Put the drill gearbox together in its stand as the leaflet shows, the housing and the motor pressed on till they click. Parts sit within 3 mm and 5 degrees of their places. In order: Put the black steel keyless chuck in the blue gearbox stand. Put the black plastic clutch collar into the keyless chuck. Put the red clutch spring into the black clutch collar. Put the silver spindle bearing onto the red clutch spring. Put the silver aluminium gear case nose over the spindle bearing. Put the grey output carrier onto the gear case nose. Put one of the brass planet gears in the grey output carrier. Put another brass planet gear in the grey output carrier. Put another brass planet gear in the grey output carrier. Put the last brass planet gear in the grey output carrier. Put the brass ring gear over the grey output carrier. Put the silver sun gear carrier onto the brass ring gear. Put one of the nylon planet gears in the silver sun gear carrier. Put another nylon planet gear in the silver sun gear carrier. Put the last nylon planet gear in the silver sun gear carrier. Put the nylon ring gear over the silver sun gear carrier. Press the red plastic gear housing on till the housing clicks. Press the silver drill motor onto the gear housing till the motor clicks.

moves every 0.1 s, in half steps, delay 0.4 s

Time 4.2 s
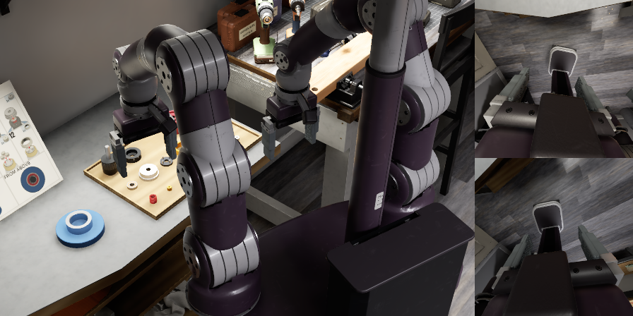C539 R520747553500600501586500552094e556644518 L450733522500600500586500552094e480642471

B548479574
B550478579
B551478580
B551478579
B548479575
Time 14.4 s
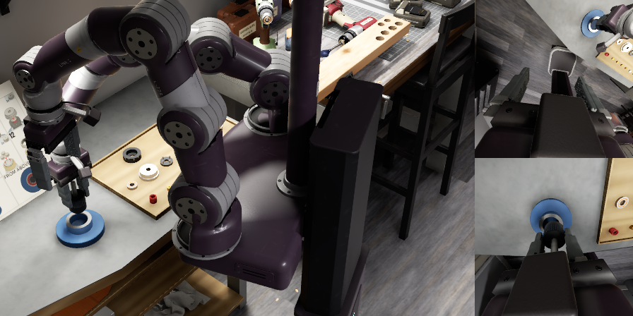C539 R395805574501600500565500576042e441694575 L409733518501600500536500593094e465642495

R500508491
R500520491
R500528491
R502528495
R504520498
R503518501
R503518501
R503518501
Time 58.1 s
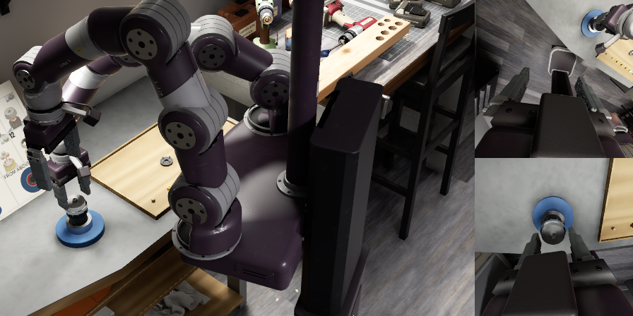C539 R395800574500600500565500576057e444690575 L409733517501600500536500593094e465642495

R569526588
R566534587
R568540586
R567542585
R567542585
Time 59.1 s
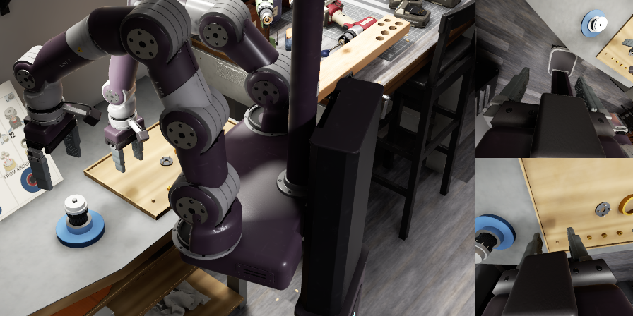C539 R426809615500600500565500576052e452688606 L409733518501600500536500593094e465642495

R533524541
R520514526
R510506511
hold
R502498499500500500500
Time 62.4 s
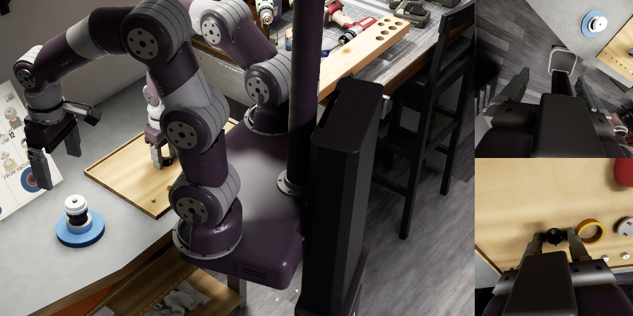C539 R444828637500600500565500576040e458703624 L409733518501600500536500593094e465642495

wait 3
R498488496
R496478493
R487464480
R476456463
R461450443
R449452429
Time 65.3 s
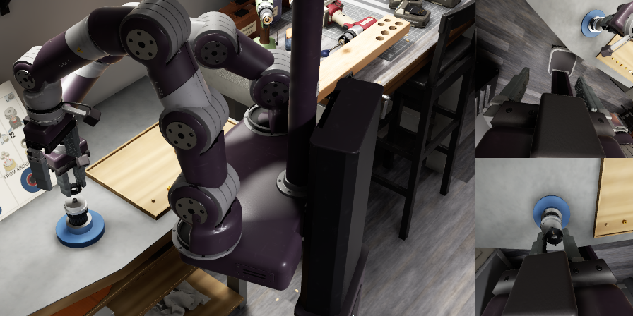C539 R395795574500600500565500576035e444688574 L409733518501600500536500593094e465642495

R503498501
R504498503
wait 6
R500504496
R499510494
R498520492
R497526495
R500524496
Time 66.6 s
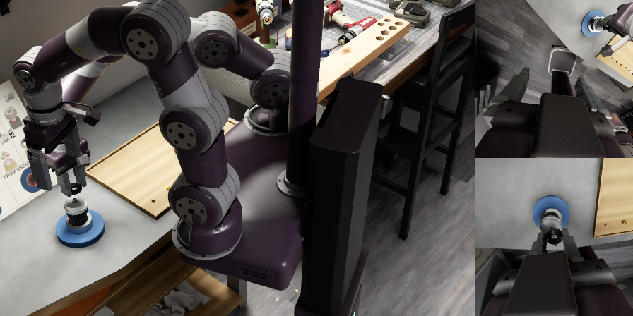C539 R395796574500600500565500576035e444688574 L409733518501600500536500593094e465642495

R502518499
R502512499
R503510501
hold
hold
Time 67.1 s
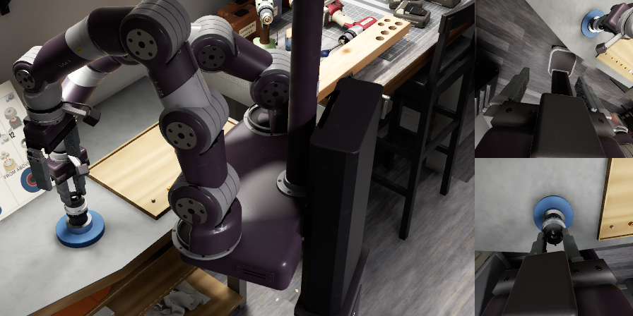C539 R394802572501600500565500576035e442693574 L409733518501600500536500593094e465642495

hold
R503498501500500500510
hold
hold
hold
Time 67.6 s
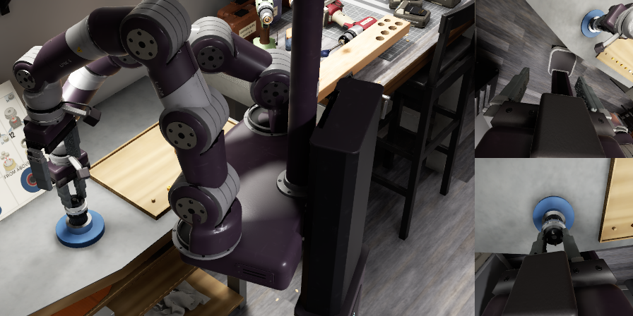C539 R394803572500600500565500576035e441694574 L409733518501600500536500593094e465642495

R503494501
R503482501
R509468504
R517454511
R534456521
R551472532
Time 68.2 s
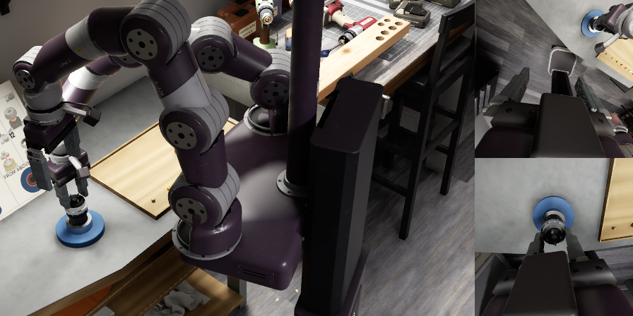C539 R394802572500600500565500576045e442693574 L409733518501600500536500593094e465642495

R566496544500500500483
R578520554
R585538559
R587550558
R585554555
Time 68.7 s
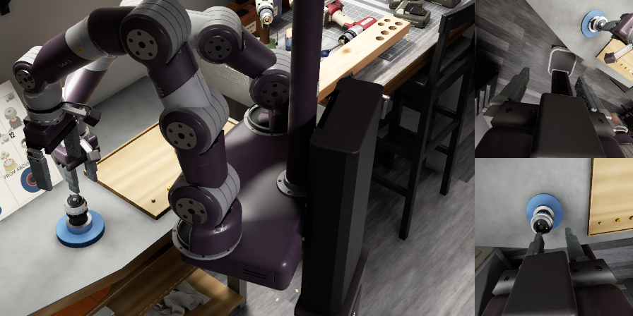C539 R404795579500600500565500576030e448682578 L409733517501600500536500593094e465642495

R583556556
R583556556
R583556556
R579552551
R566544544e497534554 Le498502501
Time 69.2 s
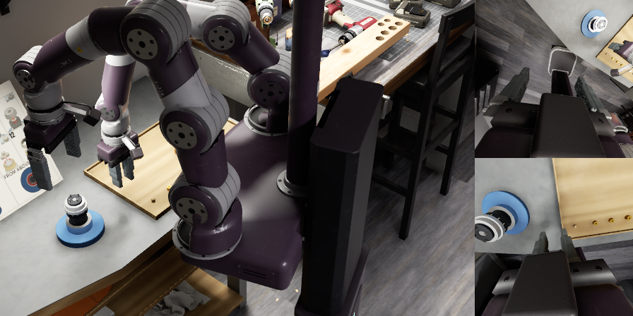C539 R426808594500600499565501576028e450684589 L409733518501600500536500593094e465642495

R552534534
R534522523
R519510510
R508502503
hold
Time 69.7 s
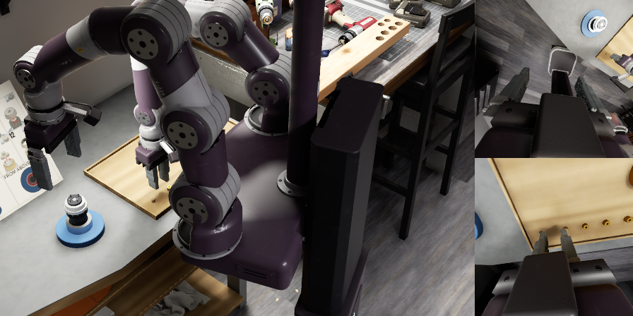C539 R444821606500600500565500576028e451693603 L409733518501600500536500593094e465643495

hold
hold
hold
hold
R500500500
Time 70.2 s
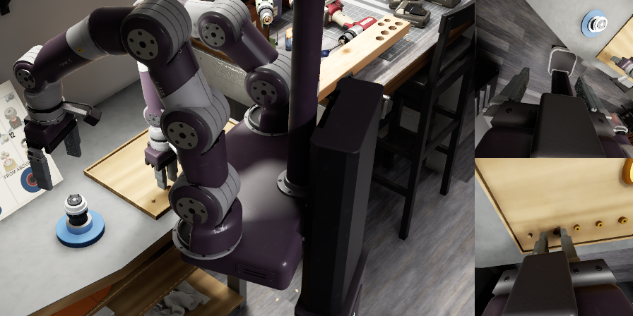C539 R447822608500600500565500576028e451695605 L409733518501600500536500593094e465643495

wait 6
R504500500
R505504502
R507512501
R505518502
R504516500
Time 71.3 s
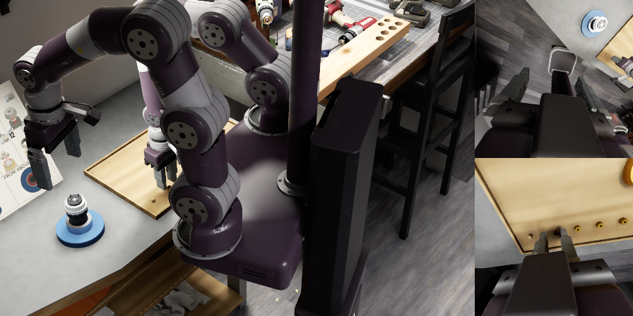C539 R446822608500600500565500576028e451695605 L409733518501600500536500593094e465643495

R503510501
R502504499
hold
hold
hold
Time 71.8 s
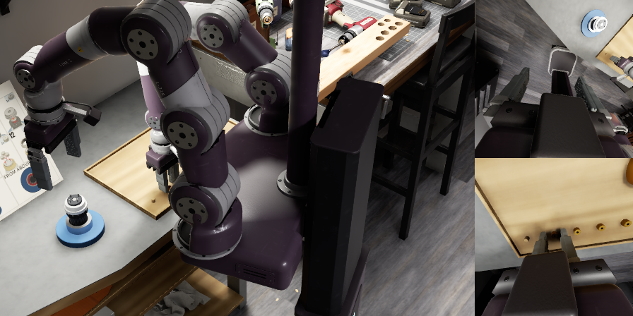C539 R447826608500600500565500576028e451699606 L409733518501600500536500593094e465643495

R502498499502500499472
hold
hold
hold
hold
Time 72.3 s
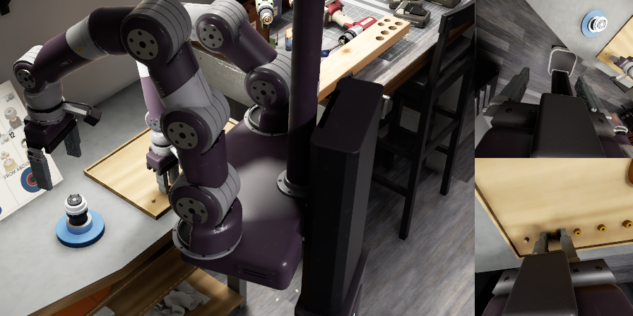C539 R447826608500600500565500576013e450699606 L409733518501600500536500593094e465643495

hold
R499490498
R495478496
R485464488
R469452480498502501500
R451446467
R434442460500500500500
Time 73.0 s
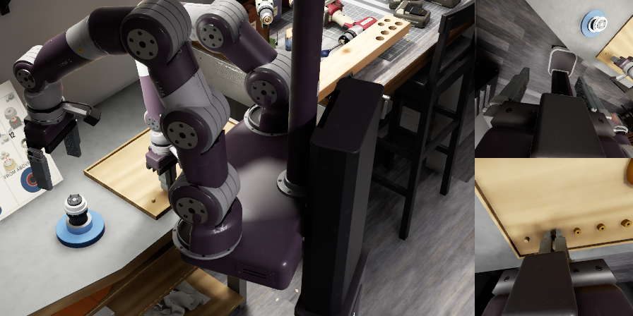C539 R447825608500600500565499576010e450697605 L409733518501600500536500593094e465643495

R424442454
R420444451
R422446451
R422446451
R422448451
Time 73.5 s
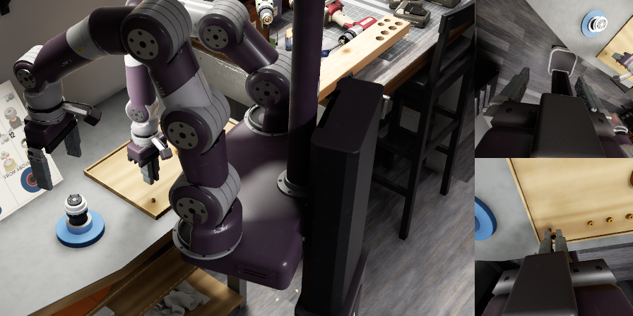C539 R433811600500600501565499576010e449685594 L409733518501600500536500593094e465643495

R420448451
R419452450
R420458451
R429472456
R440486464498500501500
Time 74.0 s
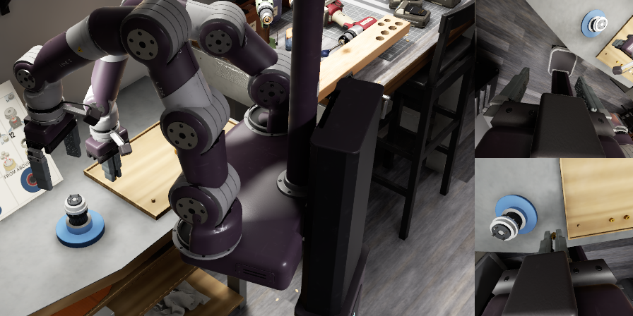C539 R412797587500600501565499576010e448680582 L409733518500600500536500593094e465643495

R459500474
R476504485
R492504493
R499500498
hold
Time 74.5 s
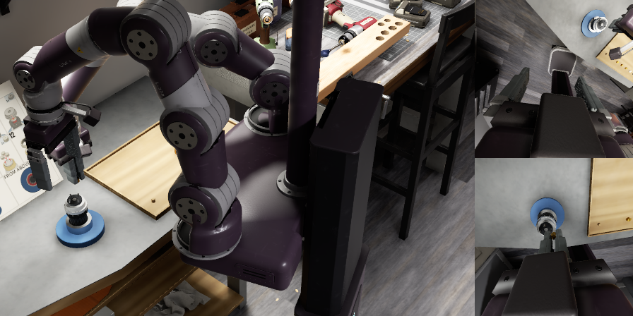C539 R394791576501600500565499576010e444684576 L409733517501600500536500593094e465642495

hold
hold
hold
R504498503
hold
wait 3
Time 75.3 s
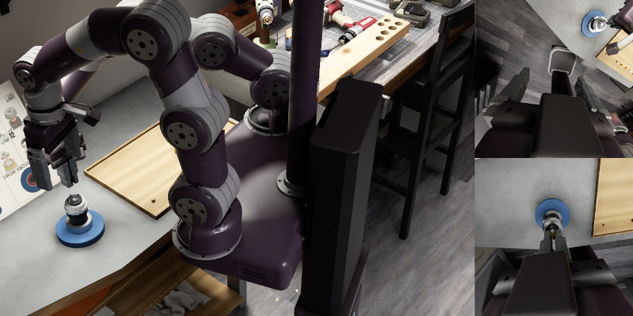C539 R393792575500600500565500576010e444686576 L409733518501600500536500593094e465643495

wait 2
R498504496
R495512496
R495522496
R495528496
R499526498
R502516499
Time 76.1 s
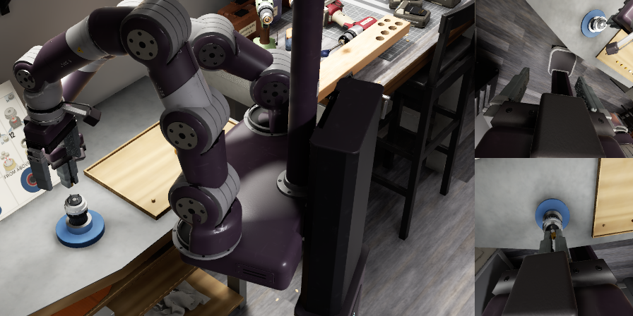C539 R392793575501600500565499576010e443687575 L409733518501600500536500593094e465643495

R503510501
R503506501
R503504501
hold
hold
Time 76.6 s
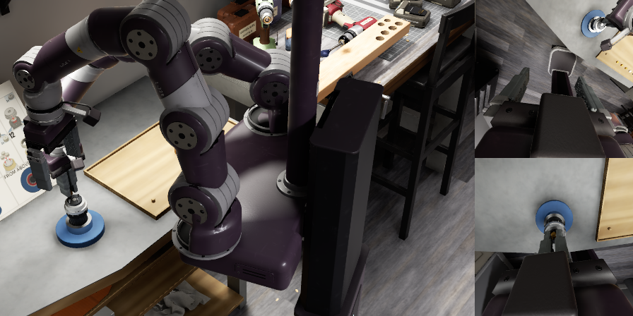C539 R392799574500600500565500576010e441692575 L409733518501600500536500593094e465642495

hold
R503498501500500500510
R503498501500500500509
hold
hold
R503494501
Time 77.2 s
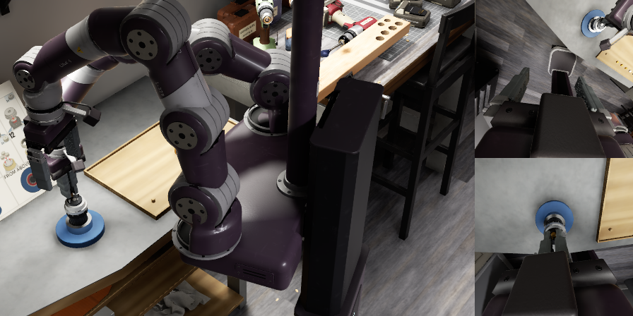C539 R392799574500600500565500576016e441692575 L409733518501600500536500593094e465642495

R504486503
R514478509500500500508
R530476518
R548486531
R565502543
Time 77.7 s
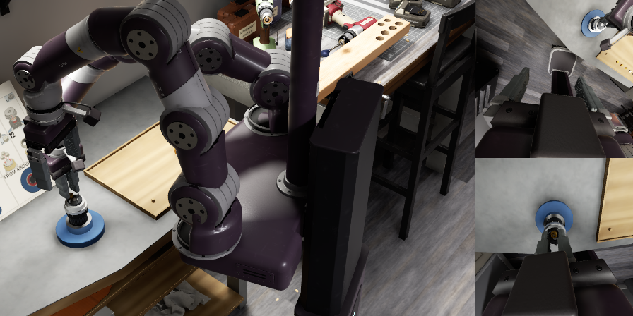C539 R392798575500600500565500576019e441691575 L409733518501600500536500593094e465643495

R579518551
R583526556
R584530557
R583532556
R585534555
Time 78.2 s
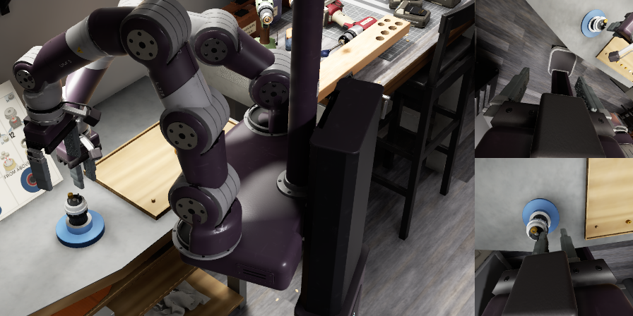C539 R405797583500600500565500576027e446683581 L409733518501600500536500593094e465643495

R585534555
R584534557
R583534556
R582536554
R580538553
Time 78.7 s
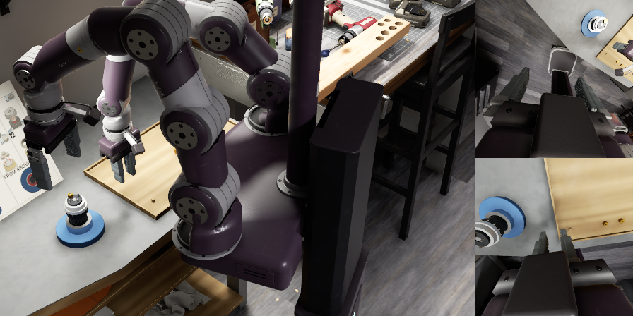C539 R427806598500600500565500576027e450683592 L409733518501600500536500593094e465643495

R570540547e536538551 Le496500502
R559540539e548540536 Le498498501
R542530528e544534520 Le500498500
R524520517
R512510510
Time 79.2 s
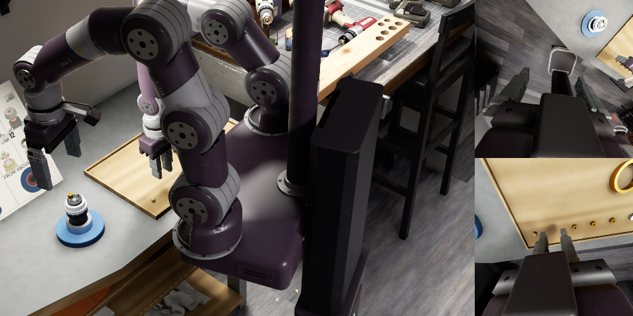C539 R448817612500600500565500576027e455690608 L409733518501600500536500593094e465642495

hold
hold
hold
hold
hold
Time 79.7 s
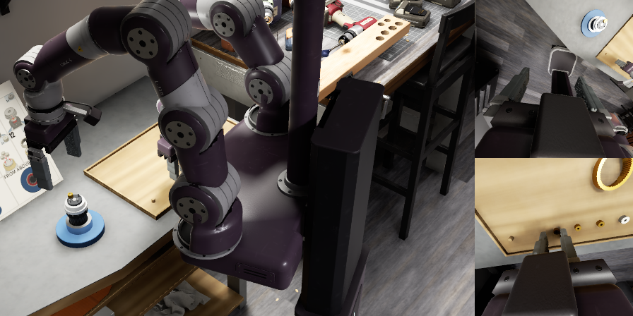C539 R454822616501600500565500576027e462695611 L409733518501600500536500593094e465642495

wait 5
R502502499
R505506502
R506512503
R506516503
R504516500
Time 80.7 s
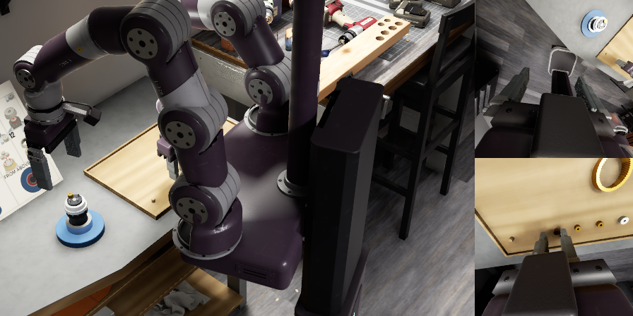C539 R454822616501600500565500576027e462696610 L409733518501600500536500593094e465642495

R502510499
hold
R502500499
hold
hold
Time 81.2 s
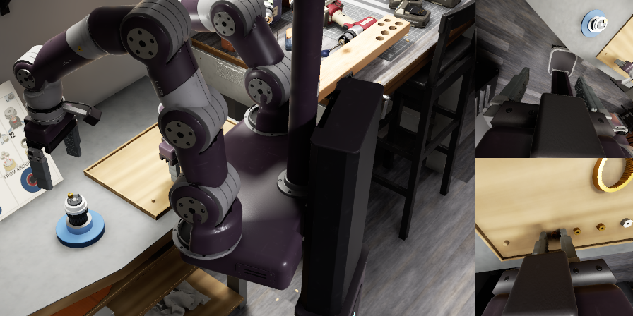C539 R455826617501600500565499576027e463699611 L409733518501600500536500593094e465642495

R502498499500500500473
hold
hold
hold
hold
hold
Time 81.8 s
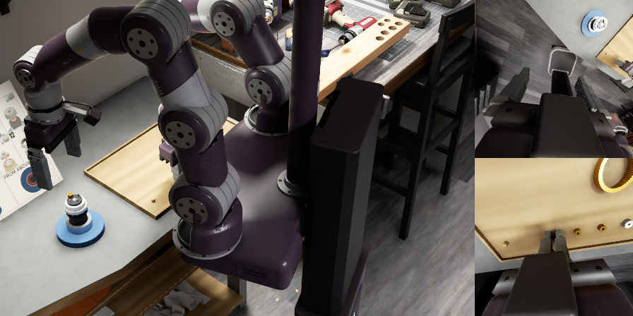C539 R455826617501600500565499576011e463700611 L409733518501600500536500593094e465642495

R499490498
R495478494
R483464484
R470454473e470456482 Le502500499
R452450460e455452470 Le502500499
R437450449e452454455 Le502500499
R428454441
R426456437
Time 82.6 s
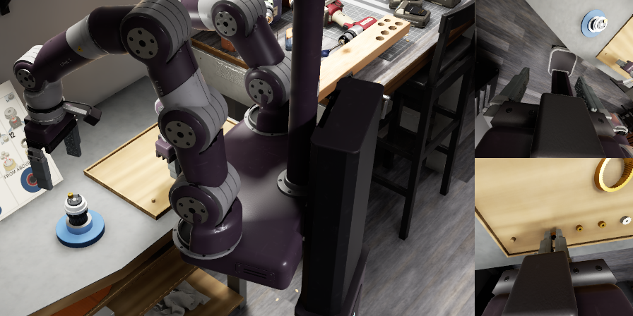C539 R451820614501600500565499576011e461693608 L409733518500600500536500593094e465642495

R425454438
R423454439
R421454440
R421454440
R420454438
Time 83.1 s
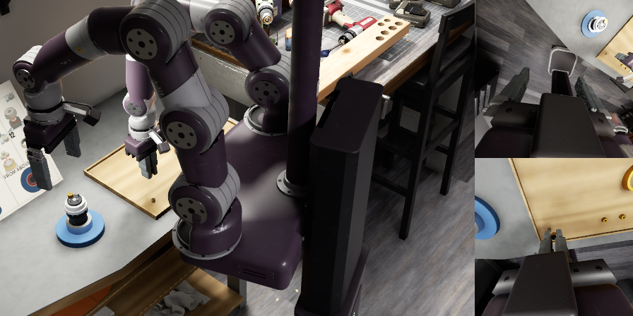C539 R432807600501600501565499576011e453683593 L409733518501600500536500593094e465642495

R423456439
R423460439
R423466439
R431478446
R443492455
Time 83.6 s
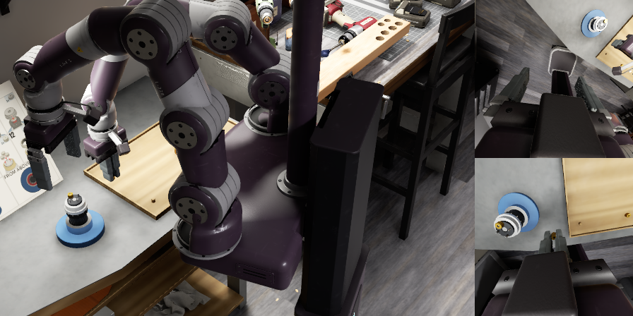C539 R411796584501600501565499576011e450680581 L409733518501600500536500593094e465642495

R459502469
R477504483
R492502493
hold
hold
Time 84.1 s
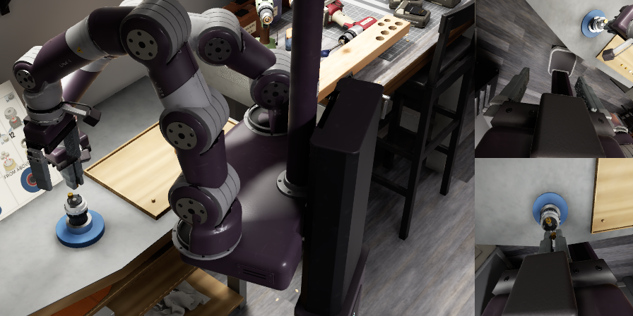C539 R395791571501600500565499576011e445686573 L409733517500600500536500593094e465642495

hold
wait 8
R499504498
R496512497
R495522496
R498530496
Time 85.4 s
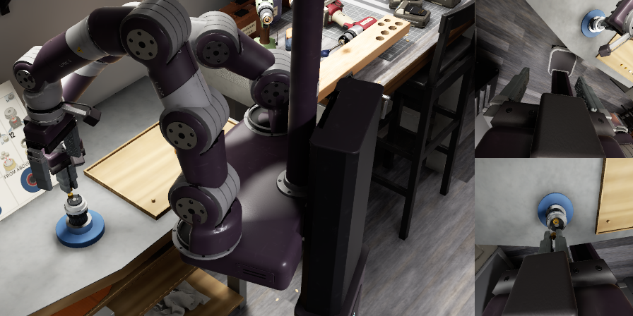C539 R393792570501600500565499576011e444687573 L409733518501600500536500593094e465642495

R499526498
R502516499
R503510501499498503500
R503508501
R503504501
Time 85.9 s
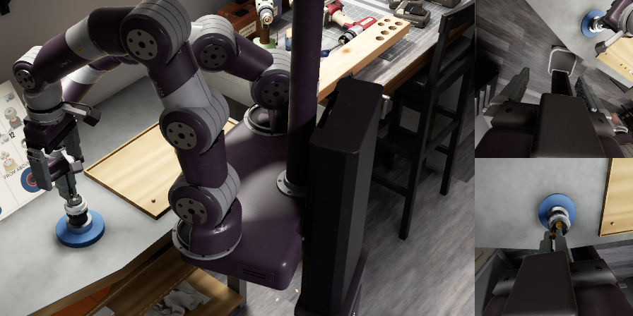C539 R392798570501600500565499576011e442692572 L409733518501600500536500593094e465642495

hold
hold
R503498501500500500510
R503498501500500500509
hold
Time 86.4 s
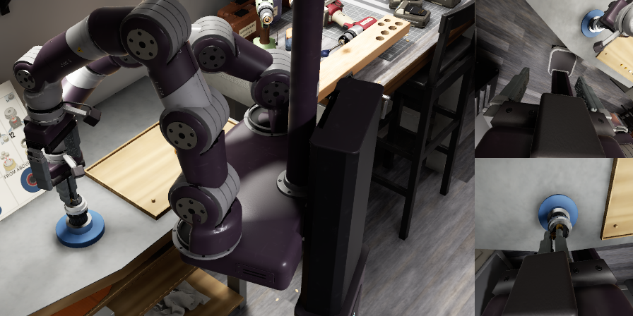C539 R392800570500600500564500576011e442693572 L409733518501600500536500593094e465642495

hold
R503494501
R505484502
R515478510500500500508
R529476521
R546484537
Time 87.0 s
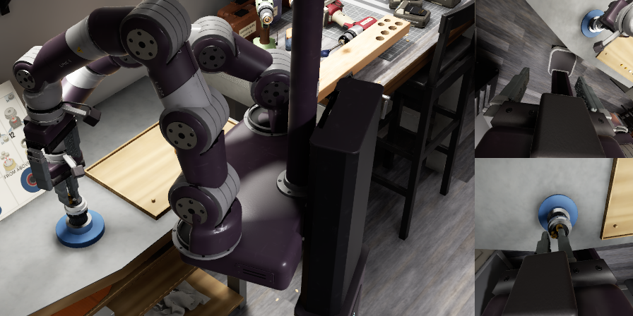C539 R392799570500600500564500576020e442693572 L409733518501600500536500593094e465642495

R565498552
R577512561
R581522564
R582526566
R584528565
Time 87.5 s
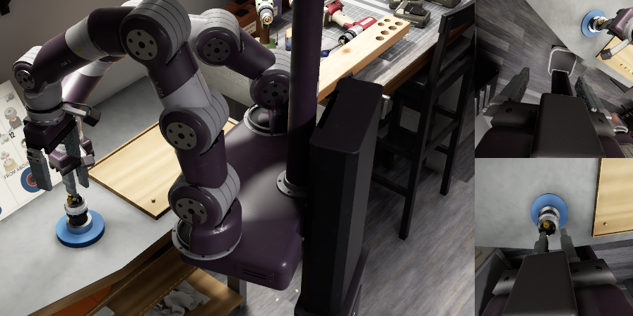C539 R401796577500600500564500576028e446685577 L409733517501600500536500593094e465642495

R584528565
R582528566
R582528566
R584528565
R581528564
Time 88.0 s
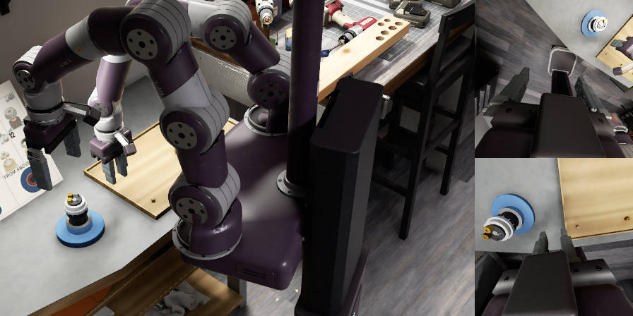C539 R422803594500600499564501577028e451682588 L409733518501600500536500593094e465642495

R581530564
R581532564
R580536562
R570538556e540536558 Le499500503
R557538545e545538542 Le497500499
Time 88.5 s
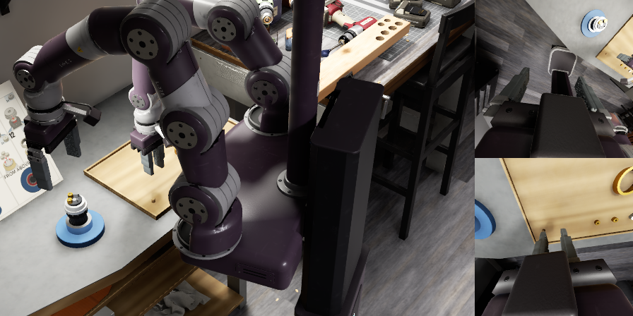C539 R443811611500600499564501577028e457685604 L409733518501600500536500593094e465642495

R540530533e541532526 Le497500499
R525520521e527524517
R511510512e518514504 Le500500500
hold
hold
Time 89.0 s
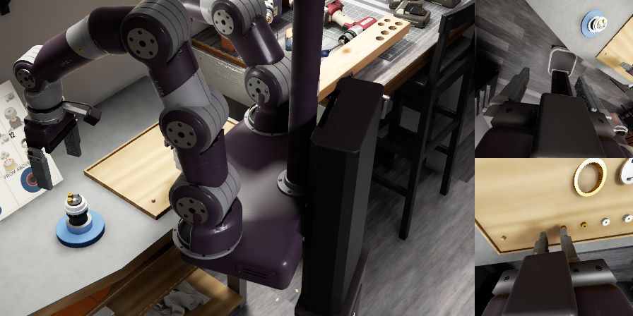C539 R460821624500600500564500577028e466694618 L409733518500600500536500593094e465642495

R500498500
hold
hold
hold
hold
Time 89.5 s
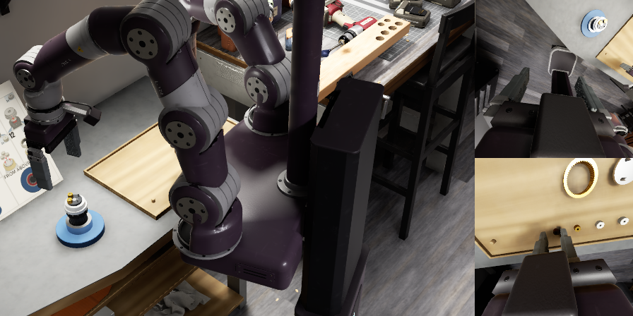C539 R462822625500600500564500577028e468695619 L409733518501600500536500593094e465642495

hold
hold
hold
R501498497
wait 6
R503502501
R505506502
R505512502
R505516502
R504516500e509518495 Le499500498
R503510501
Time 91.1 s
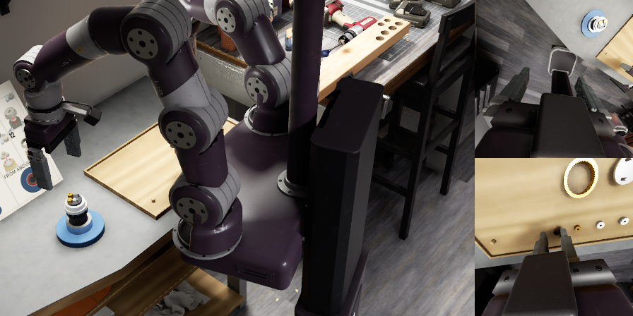C539 R462823626500600500564500576028e468696619 L409733518501600500536500593094e465642495

hold
R500500500
hold
hold
hold
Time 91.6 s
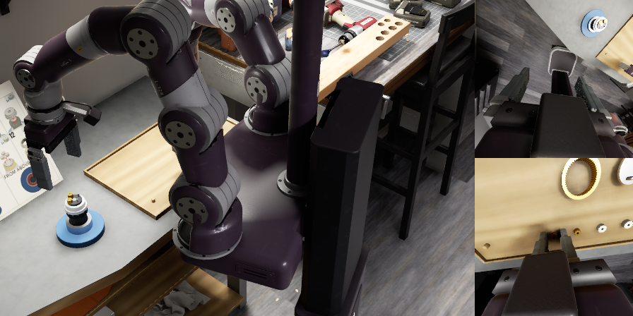C539 R463826626500600500564500577028e469700619 L409733518501600500536500593094e465642495

R501498497500502500473
hold
R502498499
hold
hold
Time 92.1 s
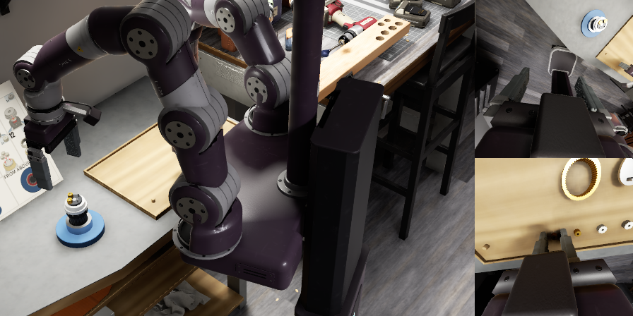C539 R462827626500600500564500576022e469700619 L409733518501600500536500593094e465642495

hold
R500488496
R496476493
R482462482
R465454471
R446450454
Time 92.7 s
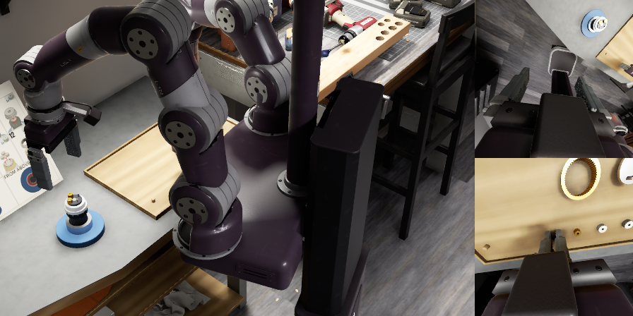C539 R462826626500600500565500576011e469699619 L409733518501600500536500593094e465642495

R431450441
R424452436
R421454435
R420456434
R418454434
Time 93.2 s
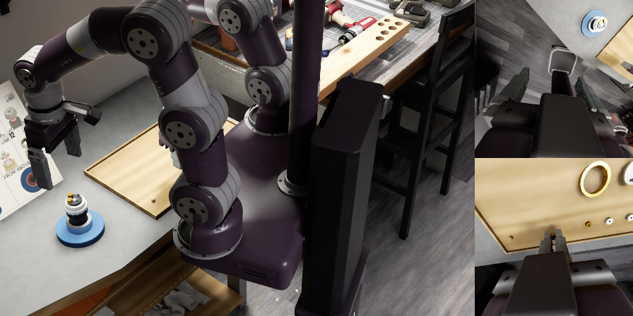C539 R451814617500600501565499576011e464689608 L409733518501600500536500593094e465642495

R418454434
R420456434
R420456434
R418456434
R418458434
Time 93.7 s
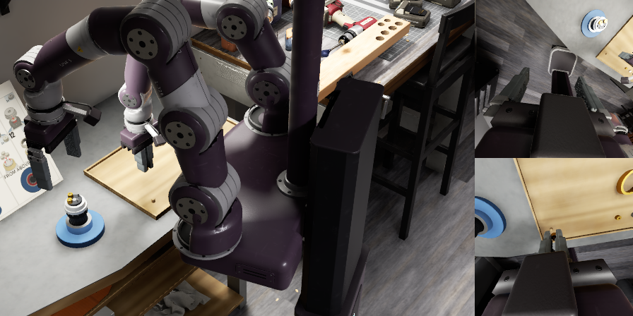C539 R430803601501600501565499576011e458682592 L409733518500600500536500593094e465642495

R419464436
R426478441
R438492451
R457502466
R475504479
